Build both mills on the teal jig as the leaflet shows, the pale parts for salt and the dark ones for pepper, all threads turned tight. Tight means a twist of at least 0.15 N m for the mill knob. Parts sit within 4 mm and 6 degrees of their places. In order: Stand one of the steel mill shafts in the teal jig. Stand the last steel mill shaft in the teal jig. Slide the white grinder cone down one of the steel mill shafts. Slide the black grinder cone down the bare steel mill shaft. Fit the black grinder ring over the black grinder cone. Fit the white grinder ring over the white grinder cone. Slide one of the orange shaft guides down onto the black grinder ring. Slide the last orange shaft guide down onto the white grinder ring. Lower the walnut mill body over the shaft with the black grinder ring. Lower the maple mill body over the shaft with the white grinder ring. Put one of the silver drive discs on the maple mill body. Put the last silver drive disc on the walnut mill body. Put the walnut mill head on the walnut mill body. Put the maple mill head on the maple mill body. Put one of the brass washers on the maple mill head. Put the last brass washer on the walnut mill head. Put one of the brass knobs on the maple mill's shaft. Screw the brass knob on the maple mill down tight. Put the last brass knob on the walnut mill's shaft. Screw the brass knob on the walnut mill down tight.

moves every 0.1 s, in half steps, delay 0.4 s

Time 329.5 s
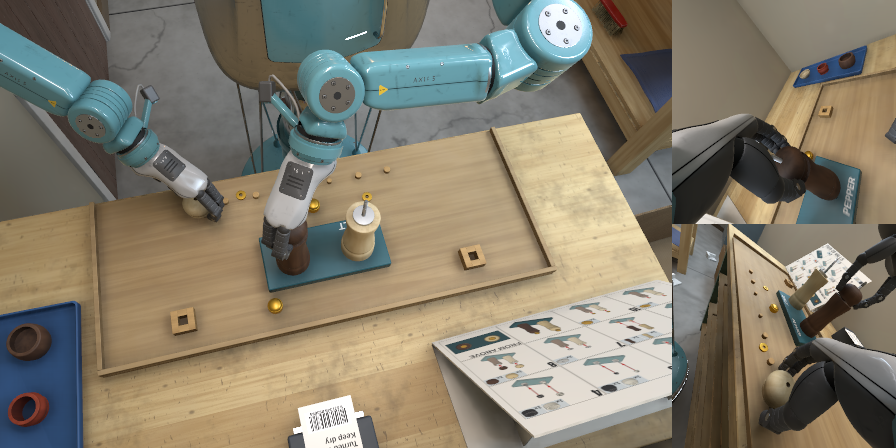C566 R447697349500600499586500449060t515510624i524585626m506584626e369610382 L490663322500600500536500593041t515482624i524426625m507426625e570618367

Rt500504500i500495500m500495500 L500498500t500503500i500497500m500497500
Rt500499500i500495500m500499500 Lt500507500i500493500m500492500
Rt500501500i500499500m500499500 L500496500t500506500
Rt500506499i500498499m500497499 L500486500i500495500
Rt501512498i500497499m500495498 L500472500
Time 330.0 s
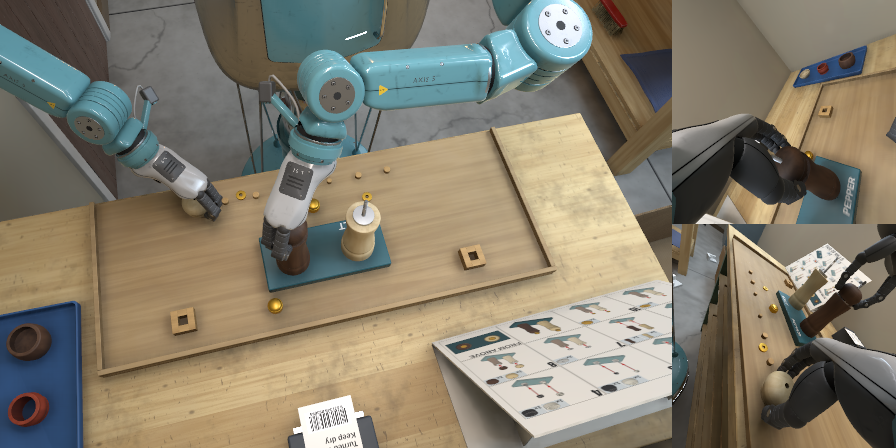C566 R447697348500600500586500449046t515516625i524576626m506576626e370610382 L490663322500600500536500593046t515485624i524423625m507423625e569618367

Rt501513498i499495499m500494498 L501454502500504500500
R500498500 L506444508500510500500
R500488500t500511499i499494500m500493499 L520442519500516500500e533466502
R500474500 L537452536500520500500
R502462499 L553480554500524500500
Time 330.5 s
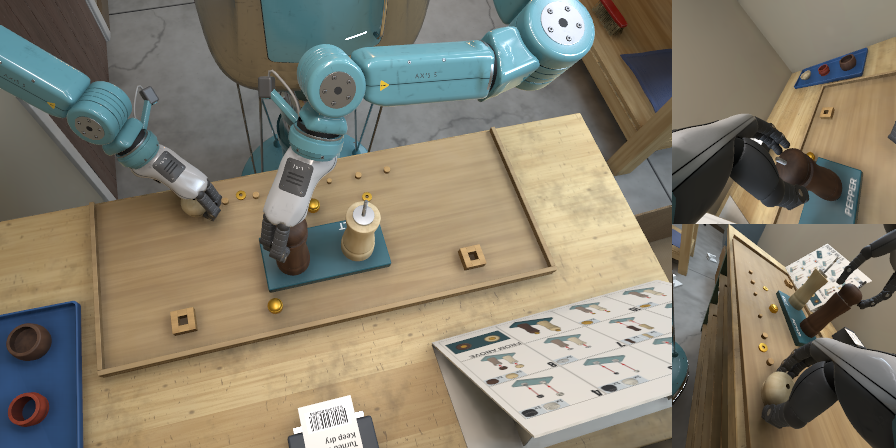C566 R447697348500600500586500449042t516518624i524574625m506575625e370610382 L490658322500600500536500593060t515491624i524416625m507416625e570616366

R504452493i500495499m500493498 L564514567500526500500
R510434484 L566542567500528500500
R520416478 L563560564500528500500
R533406473 L556572559502528500500
R544404469 L551578553502528500500e566532559
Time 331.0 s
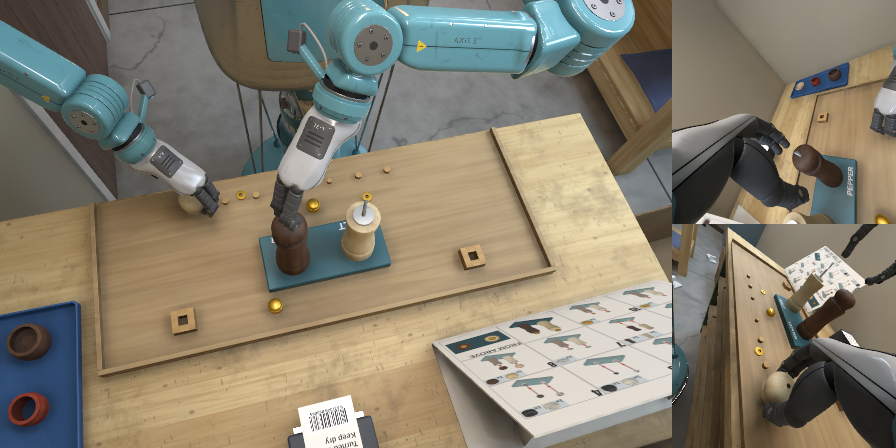C566 R447691348500600500586500449041t515518624i523573626m506574626e368606384 L499648331500600499552501586060t515491624i524416625m507416625e585613370

R555410468 L546584548502528500500e558530559
R565418468 L541590543500528500500e546532556
R575426469e544508418 L535596535500526500500e534532549
R582430468 L528596527500526500500
R588438468 L518586519500524500500
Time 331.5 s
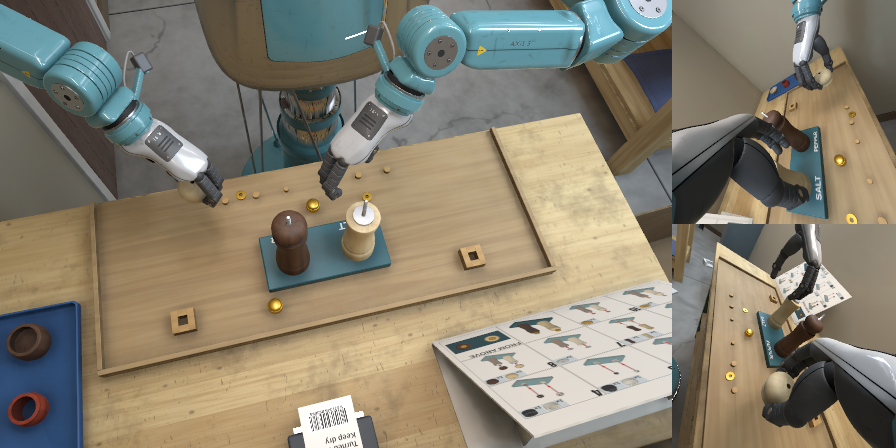C566 R455668341500600500586500449041t515518624i524573625m506574625e370604379 L515665347499600499572501569060t515491624i524416625m507416625e604622385

R593446471 L508568510500518500500
R597454472 L501538502
R599462472 L500512500
R603470475e600488433 L500502500500500500500
R606478478e600488444 L500500500
